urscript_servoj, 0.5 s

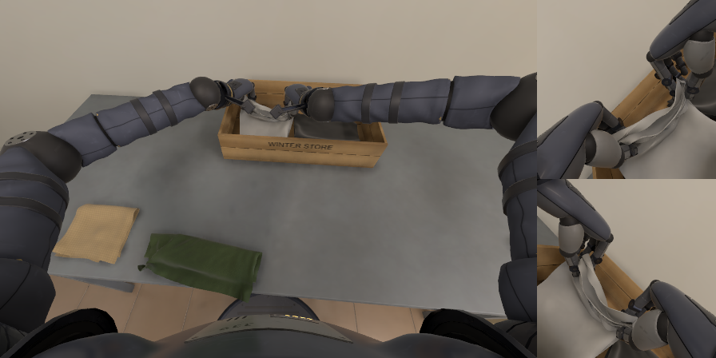R joints 96 29 -113 93 28 -43 87, 681 -63 123, 36 10 -93, 89 24 38, 2, tips 13 34 125, 23 50 125, 3 53 126, -13 48 122, -28 49 109. L joints 75 31 -82 84 42 -38 43, 704 58 123, 33 -17 -93, -83 42 -37, 0, tips 17 -38 125, 20 -54 127, 3 -52 126, -12 -48 122, -28 -49 109. Torso joints 650. Base. Head 0 55. Camera 122 0 550, 57 0 -82, 0 -100 0
servoj([1.6683, 0.5091, -1.9715, 1.6216, 0.4881, -0.7539, 1.5264]) # right
rq_move(250) # right
set_thumb([0.013, 0.034, 0.125]) # right
set_index([0.023, 0.050, 0.125]) # right
set_middle([0.003, 0.053, 0.126]) # right
set_ring([-0.013, 0.048, 0.122]) # right
set_little([-0.028, 0.049, 0.109]) # right
servoj([1.3089, 0.5476, -1.4319, 1.4654, 0.7244, -0.6618, 0.7504]) # left
rq_move(255) # left
set_thumb([0.017, -0.038, 0.125]) # left
set_index([0.020, -0.054, 0.127]) # left
set_middle([0.003, -0.052, 0.126]) # left
set_ring([-0.012, -0.048, 0.122]) # left
set_little([-0.028, -0.049, 0.109]) # left
set_torso([0.650])
set_base([0.000, 0.000, 0.0000])
set_head([0.0012, 0.9603])

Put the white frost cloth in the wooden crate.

servoj([1.5776, 0.4648, -1.9593, 1.4401, 0.4265, -0.6115, 1.5003]) # right
rq_move(255) # right
set_thumb([0.017, 0.060, 0.115]) # right
set_index([0.020, 0.038, 0.120]) # right
set_middle([0.004, 0.045, 0.122]) # right
set_ring([-0.013, 0.047, 0.122]) # right
servoj([1.2512, 0.4723, -1.4201, 1.3099, 0.6506, -0.5761, 0.7572]) # left
rq_move(254) # left
set_thumb([0.017, -0.063, 0.116]) # left
set_index([0.020, -0.039, 0.120]) # left
set_middle([0.004, -0.045, 0.122]) # left
set_ring([-0.012, -0.047, 0.122]) # left
set_little([-0.027, -0.049, 0.109]) # left
set_head([0.0012, 0.9618])
